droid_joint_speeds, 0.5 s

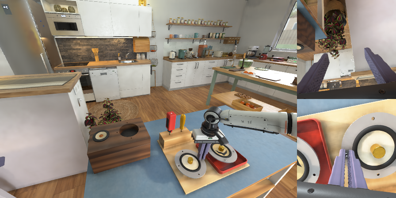R joints 70 87 -89 103 -95 72 -133, 363 -488 59, 0 0 -100, 50 87 0, 7. L joints 130 70 -124 128 -116 50 -125, 536 245 307, 74 -20 -64, 26 97 0, 80. Torso joints 398. Base. Camera 149 -46 598, 77 -45 -45, -50 -87 0

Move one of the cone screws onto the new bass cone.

[0.00, 0.00, 0.00, 0.00, 0.00, 0.00, 0.00, 0.84, 0.00, 0.00, 0.00, 0.00, 0.00, 0.00, 0.00, 0.38, 0.000, 0.000, 0.000, 0.000]
